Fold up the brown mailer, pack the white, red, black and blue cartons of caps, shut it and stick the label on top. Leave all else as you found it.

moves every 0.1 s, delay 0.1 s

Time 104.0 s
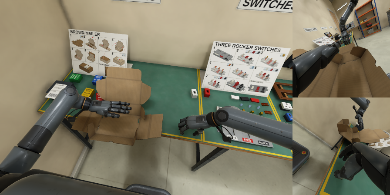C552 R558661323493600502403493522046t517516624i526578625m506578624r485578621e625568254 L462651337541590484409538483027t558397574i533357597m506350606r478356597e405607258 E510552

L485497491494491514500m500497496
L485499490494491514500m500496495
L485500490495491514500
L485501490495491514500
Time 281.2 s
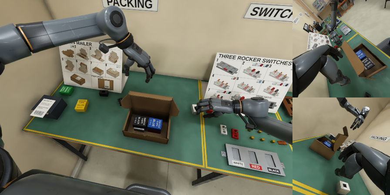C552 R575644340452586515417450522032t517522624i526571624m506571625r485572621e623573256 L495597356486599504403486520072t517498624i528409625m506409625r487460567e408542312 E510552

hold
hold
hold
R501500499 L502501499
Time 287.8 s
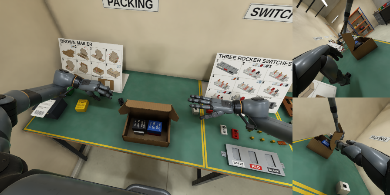C552 R575645340452586515416450522047t571587586i534645594m506657597r478647593e623573255 L446645366550586495414550513072t517498624i528409625m506409625r487460567e402576299 E510552

hold
L500500500
hold
Lt501499500i500499500
Lt517490502i501487497m500493500r500500502
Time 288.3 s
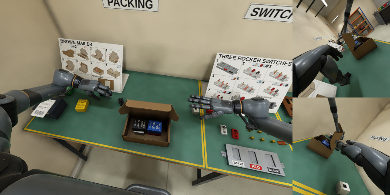C552 R575645340452586515416450522047t571587586i534645594m506657597r478647593e623573255 L446645366550586495414550513072t517498624i528409625m506409625r487460567e402576299 E510552

Lt545464494i503472491m500473498r500499521
Lt553438476i505455476m500453489r498467549
Lt535431464i504463475m500449477r493416540
Lt511451470i503478481m500466478r491401506
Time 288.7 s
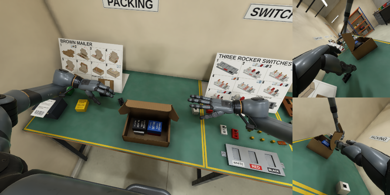C552 R575645340452586515416450522047t571587586i534645594m506657597r478647593e623573255 L446645366550587495414550513069t562466618i531379615m506381623r487457593e402576299 E510552

Lt498476485i501489488m500482483r493429480
Lt499492495m500493491r497471480
Lt498495497r499489488
Lt497495497
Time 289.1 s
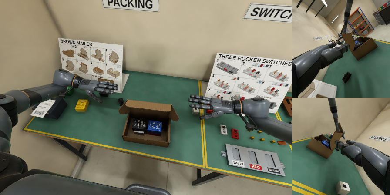C552 R575645340452586515417450522047t571587586i534645594m506657597r478647593e623573255 L446645366550586495414550513052t574418589i534355593m506344598r478358599e402576299 E510552

R493500500499499500500 L504500496500499500500
R472500500497497500500 L517500484498497500500
R454500500496496501500 L529500475496497501500
R448499501497497501500 L536500475497497501500
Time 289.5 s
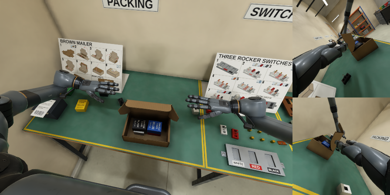C552 R570645340452587512416450522047t571587586i534645594m506657597r478647593e622573257 L449645363550587495414550510046t571413586i534354593m506346601r478352593e398574297 E510552

R453499503 L538500482498498500500
R459499503503500499500 L538500488500499499500
R466500501508500499500 L536499492502500499500
R474500498513500499500 L531499492506500499500e499500499
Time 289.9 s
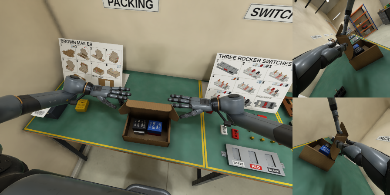C552 R549644341451587510416450520047t571587586i534645594m506657597r478647593e619576262 L465645355549587494413550506046t571413586i534354593m506346601r478352593e395572293 E510552

R479500494516500498500 L526500492509500498500
R486500492518500497500t499500500 L519500491512500498500
R492500493517500498500i500501498 L513500490515500498500
R497501496510500499500i500502497 L507500491517500498500
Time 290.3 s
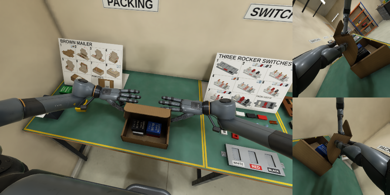C551 R540644340454583531414450507048t572586586i534645594m506657597r478647593e620581255 L477645351552585506415550514047t572414586i534354593m506346601r478352593e393573289 E510552

Rt498501500 L504501493515500498500
L502501496508499499500
Rt498502500i500503495
Rt497502500 Lt498499500
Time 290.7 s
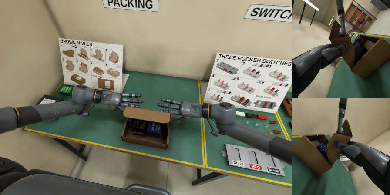C551 R540645339454582536414450504048t572586586i534645593m506657597r478647593e620582254 L478645349554582520416550522047t572414586i534354593m506346601r478352593e390574285 E510552

Ri500502496
Lt498498500
R499501498502501499500i500502496 L500502498502500500500i500500499
R497503490507502498500i500502495 L499504493507501499500
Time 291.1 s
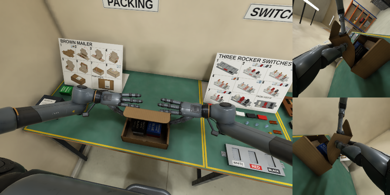C552 R540645339454582536414450504048t571587586i534646593m506657597r478647593e620581254 L478645349554582520416550522047t572413586i534354593m506346601r478352593e390574285 E510552

R497506484511503498500i500502495 L497507489511502499500
R498509482509502498500i500502494 L496510488510502499500i500497496
R500512485506502499500i500503494 L494513489506501499500i500497494
R504515489 L491516492
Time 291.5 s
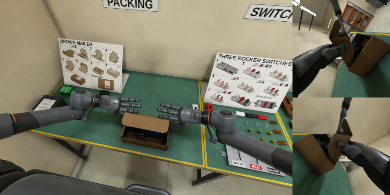C551 R539647334457578546413452501048t570587586i534647591m506657597r478647593e620585246 L477647346556578528418548530045t570412586i534355594m506346601r478352593e389576281 E510552

R508516491i500499502 L488517495i500499497
R513515492t500501500i500497505 L486516497i500498496
R515515494t501500500 L484516497i500498496
R514518494t502499500i500498504 L485518499t501501500i500498495
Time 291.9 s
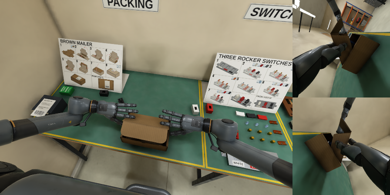C552 R543654329458577548413451501047t570588586i534647590m506657597r478647593e620588239 L472654343557577530418548531045t570412586i534354592m506346601r478352593e389579278 E510552

R510520496 L489519500i500498494
R506521498t501499500i500498504 L494521501i500497494
R503519500i500497505 L497519501i500499496
R502513500 L499510501i500501500
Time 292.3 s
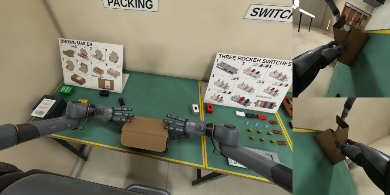C551 R547662328457577548413451501048t571587586i534648590m506657597r478647593e618592239 L468663343557577530418548531047t571413586i534351586m506346601r478352593e391584278 E510552

Ri500497505 L500502501
Ri499496506 Li500502503
Li500502504
Li499504507
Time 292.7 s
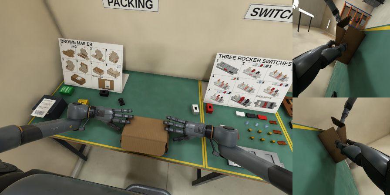C551 R547663328457576548413451501048t571587586i534647591m506657597r478647593e617592239 L467664343557577530418548531047t571413586i534352587m506346601r478352593e392584278 E510552

Ri499496505 L500500501
R502496488497502499500 Li499504506
R503488470492505499500
R502484458489507500500 Li500502504
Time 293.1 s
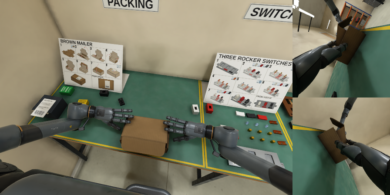C552 R547663326458577547413451503047t571587586i534645594m506657597r478647593e618591237 L467664343557577530418548531046t571413586i534354592m506346601r478352593e392584278 E510552

R500483455488507501500
R496486458488508501500i500502497 Li500501502
R492490462487509501500i500503496
R486494467487509502500
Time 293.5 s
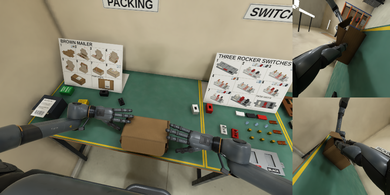C551 R547657308462585538415452521046t571587586i533643596m506657597r478647593e624581224 L467664344557577530418549531046t571413586i534355593m506346601r478352593e392584279 E510552

R481496472488510502500 Li500501501
R475498480488511500500
R470499488488511499500 Li500500501
R465500497489510499500 L499501501i500499499
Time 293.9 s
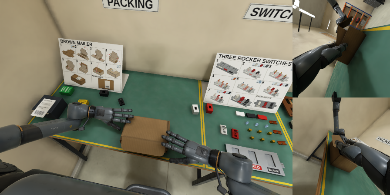C551 R539655295466590527420457543047t571587586i534646593m506657597r478647593e625578217 L467664343557577529418549531046t571413586i534355594m506346601r478352593e392584279 E510552

R462502503491508500500 L499500501i500500499
R460502509494506500500 L495493501499499501500
R458502513496503500500 L489485501498497502500i500501501
R470501510498501500500 L486481509495496504500
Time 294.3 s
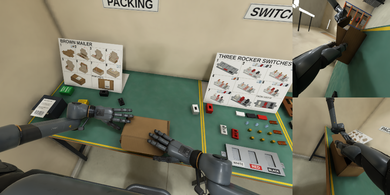C552 R523656295469593518427464558048t571587586i534646592m506657597r478647593e621587222 L467663343556577529418548530046t571413586i534354592m506346601r478352593e391583278 E510552

R487501505 L488481520492495505500i500499500
L496488533490495507500
Ri500499502 L505498542488495508500
L517506542488495507500
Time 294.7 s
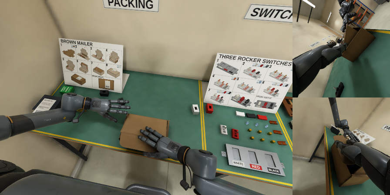C551 R515656299469593517427465559048t571587586i534647591m506657596r478647593e618593229 L462656352548584524412544519046t571413586i534354592m506346601r478352593e390576283 E510552

Rm500499501 L527511537489495506500
L536513526491496505500
L543512516493497504500
Ri500498502 L546511505496498502500
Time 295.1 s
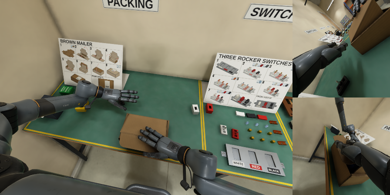C552 R515656298469593517427465559048t571587586i534647592m506657597r478647593e618593228 L472660366538592512408538507046t571413586i534354593m506346601r478352593e403580297 E510552

L547511497498499501500
L540509490499500501500
Rm500499501 L532507485
Ri500498503 L523505481500500500500
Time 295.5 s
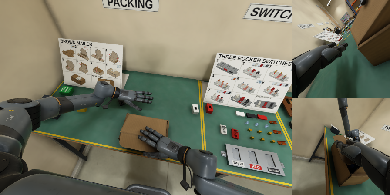C552 R515656298469593517427465559048t571587586i534646592m506657597r478647593e617593228 L491665366535593508406535503046t571413586i534354593m506346601r478352593e412585303 E510552

L515504478
Rm500499502 L507502484
hold
L501500499
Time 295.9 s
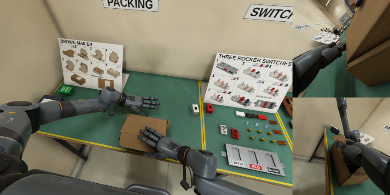C551 R515656299469593517427465559048t571587586i534646592m506656597r478647593e618593228 L498667358535593509406535503046t570412586i534354593m506346601r478352593e411586301 E510552

Lt501501500
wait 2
Lt502501500
Rm500499500 L500500499
Lt502502500
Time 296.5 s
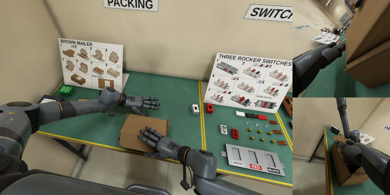C551 R515656298469593518427465559047t571587586i534646593m506656598r478647593e618593228 L499667357535593508406535503045t570412586i534354593m506346601r478352593e411586301 E510552

hold
Rm500499503
Rm500497505
R500500501501501499500m500498503 Lt501501500
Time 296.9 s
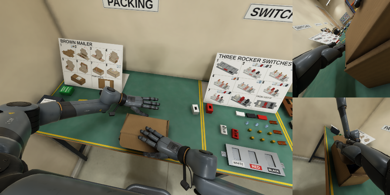C552 R515656298469593518427465559047t571587586i534646593m506656597r478647593e618593228 L499667357535593508406535503046t570412586i534354593m506346601r478352593e411586301 E510552

R500498506508501497500 Lt503501501
R499497510515502496500m500501498
R499496512519502495500m500503496
R499496512519502495500m500504494
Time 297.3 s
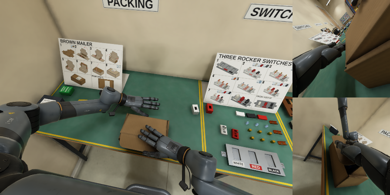C552 R515655301472592529427460555045t571587586i534645594m506652603r478647593e614597222 L499667357535593508406535503045t571412586i534354593m506346601r478352593e411586300 E510552

R499496512519502495500i500501500 Lt502502500
R499496513518502496500 Lt501501500
R500497514517502496500i500501499 L500500500t502502500
R501498515514502496500
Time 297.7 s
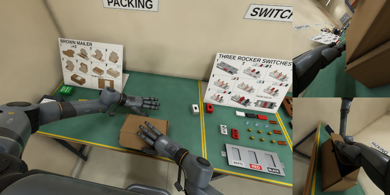C552 R515653307479582554425451544046t571587586i534645594m506653602r478647593e602606208 L499667357535593508406535503046t571413586i534354593m506346601r478352593e411586301 E510552

R502498516509501497500
R503498517505501499500
R504498517t498501500
R503498515
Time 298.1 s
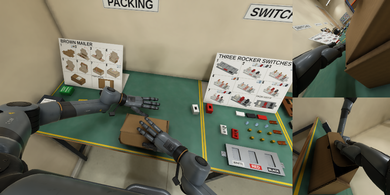C551 R516652314483574566423448538047t573586586i534646593m506653602r478647593e592611204 L499667357535593508406535503046t571413586i534354593m506346601r478352593e411586301 E510552

R502502510
R501508504t497502500
R500512499t497502500
R499513497 Lt503503501
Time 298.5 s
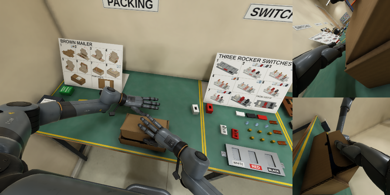C552 R517653318483573566423448537046t572586586i534646593m506653602r478647593e592612207 L499667357535593508406535503046t570412586i534354593m506346601r478352593e411586301 E510552

R500509498t497502500
Lt504503501
hold
hold
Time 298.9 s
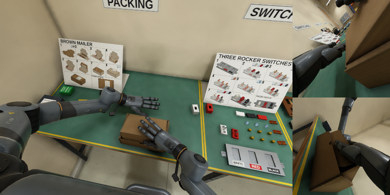C551 R517656317483573566423448537046t572587586i534646592m506653602r478647593e589612205 L499667358535593508406535503046t570413586i534354593m506346601r478352593e411586301 E510552

R498507495496501500500t497502500
R496512489493501501500 Lt504503500
R495513487492501502500i500499500
R496513488491500502500
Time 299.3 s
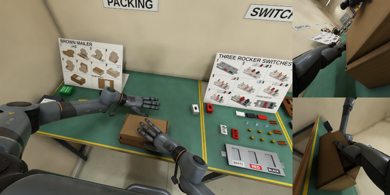C552 R515660313482578560425450542044t569588586i534646593m506653602r478647593e591612205 L499667357535593508406535503048t574415586i534354593m506346601r478352593e411586301 E510552

R497513489492500501500t501499500 Lt499499500
R498513491492500501500t502499500 Lt497498500
R498512491493500501500 L498497503
R499511492495500501500t501499500 L494492507499499499500
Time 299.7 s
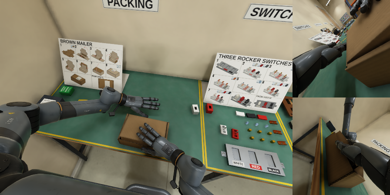C552 R514664309480583552426453547045t571588586i534646591m506653602r478647593e594611207 L499667357535593508406535503047t572414587i534354593m506346601r478352593e411586300 E510552

R499509494496500500500i500499503 L487482513498498498500
R499508497496499500500 L480474516498497497500
R499507498497499500500i500497504 L473471512498494497500
Ri500497504 L467471504497491497500
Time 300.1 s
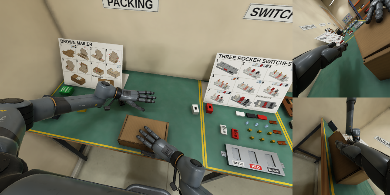C552 R514669307479586546426455550047t571587586i534647591m506653601r478647593e595610209 L490657363538592508408539497047t571413586i534354593m506346601r478352593e405580300 E510552

R499496499i500497504m500505494 L461473493498488497500
R501488499499500499500m500505493 L458474485498486496500
R507479500498498499500i500498503m500503496 L457474481498485496500e464475462
R515473502496496498500i500501499 L460476483498486497500
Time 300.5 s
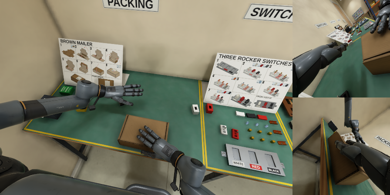C551 R515665307479587545426456551047t571587586i534644595m506656598r478647593e598609210 L475646360541591512412542480047t571413586i534354593m506346601r478352593e394574290 E510552

R527472504493493497500 L476486490499492498500
R537474505491490496500i500501498
R541477505490490495500m500500499
R540479505490490495500 L501501501
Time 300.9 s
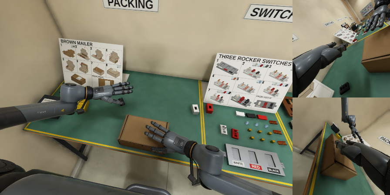C552 R529653307480593532417466545046t571587586i533644595m506656598r478647593e623583232 L467641356542590515415544471047t571413586i534354593m506346601r478352593e385567280 E510552

R536481504491491496500
R531483503492492496500
R528485503492493496500
R528485504492493497500
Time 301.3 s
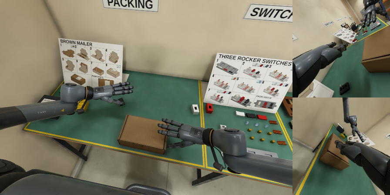C551 R543645309482597518410477538045t571587586i533643596m506654601r478647593e630555246 L467641356542590515415544471047t571413586i534354593m506346601r478352593e385567280 E510552

R530484505492493497500e495451520
R532484505492492496500e494459514
R527487502493492496500e494471510
R515493500e497486504
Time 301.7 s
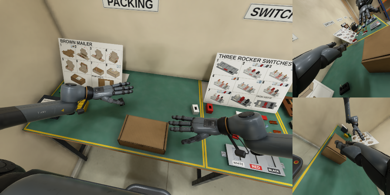C552 R555639310485599507406484531045t571587586i533643596m506654601r478647593e628540250 L467641356542590515415544471047t571413586i534354593m506346601r478352593e385567280 E510552

R505499499498498499500
R500501499
hold
hold
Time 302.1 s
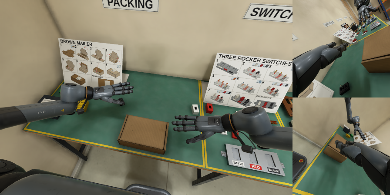C552 R557638309486599504405486529045t571587586i533643596m506654601r478647593e628536251 L467641356542590515415544471047t571413586i534354593m506346601r478352593e385567280 E510552

hold
R499500500
hold
hold
hold
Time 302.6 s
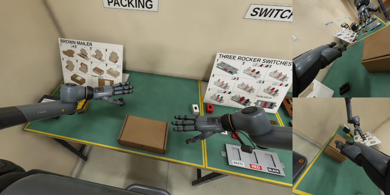C552 R557638310487599504405486529045t571587586i533643596m506654601r478647593e627536252 L467641356542590515415544471047t571413586i534354593m506346601r478352593e385567280 E510552

B497500502
B487500508
B472500517
B458499527
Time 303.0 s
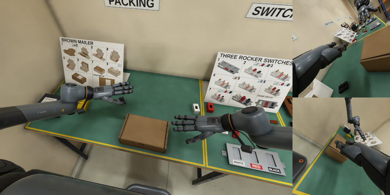C552 R557639309486599504405486529045t571587586i533643596m506654601r478647593e627536250 L466642356541590514415544470047t571413586i534354593m506346601r478352593e385566280 E510552

L497497493501499500500 B449498533
B447498533
R499499499 B452499528
B463499520
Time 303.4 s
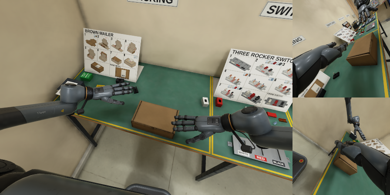C551 R557638310487599505405486529045t571587586i533643596m506654601r478647593e629537254 L467641357541590515415544470047t571413586i534354593m506346601r478352593e387567285 E510552

B478500512
R503502504 L503502505
hold
hold
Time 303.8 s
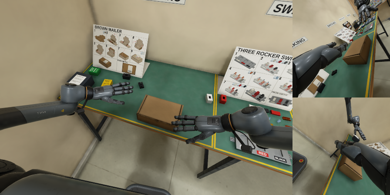C551 R557638310487599505405486529045t571587586i533643596m506654601r478647593e628536252 L467641357541590515415544470047t571413586i534354593m506346601r478352593e385567280 E510552

hold
hold
hold
hold
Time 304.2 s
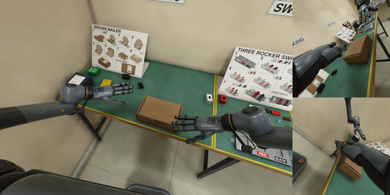C551 R557638310487599504405486529045t571587586i533643596m506654601r478647593e628536252 L467641356541590515415544470047t571413586i534354593m506346601r478352593e385567280 E510552

hold
hold
Lt503507505i499504505m500499498r500501501
Lt503535522i498513514m500507507r502520518
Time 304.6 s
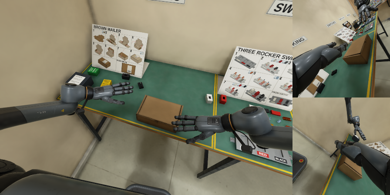C552 R557638309487599504405486529045t571587586i533643596m506654601r478647593e627536251 L467641356541590515415544470047t571413587i534354593m506346601r478352593e385567280 E510552

Lt483568535i497527524m500522517r506564526
Lt451582530i497529522m500535519r509597497
Lt450565515i497526516m500534514r506582455
Lt463537501r503541450
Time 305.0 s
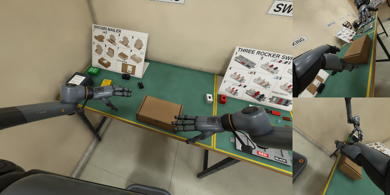C552 R557638310487599504405486529045t571587586i533643596m506654601r478647593e628536252 L467641356541590515415544470091t545487625i530383618m506376622r486439609e385567280 E510552

Lt484517496m500511501
Lt491507498r500500492
hold
Lr500500499
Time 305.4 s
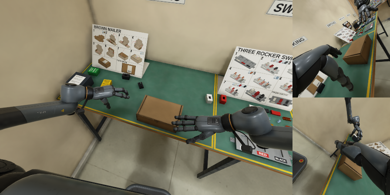C551 R557638310487599504405486529045t571587586i533643596m506654601r478647593e628536252 L467641356541590515415544470096t518513622i529393623m506393624r487460567e385567280 E510552

hold
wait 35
L480501505502493499500t500492502i499509502m500505500
L459501511504487498500t500486502i499515501m500511500
L450502512505485497500t500486502i499515501m500513501
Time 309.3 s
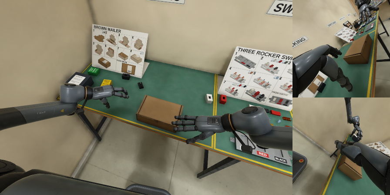C552 R557638309486599504405486529045t571587586i533643596m506654601r478647593e627536251 L464641357541589518417545467096t517512622i529396624m506394624r487460567e384567278 E510552

L450502513506484497500i499511500m500513501
L451503513506484497500i499511500m500512500
L452503514506484498500i499512500m500511500
L452503514505484498500t500513498i499511500m500512500
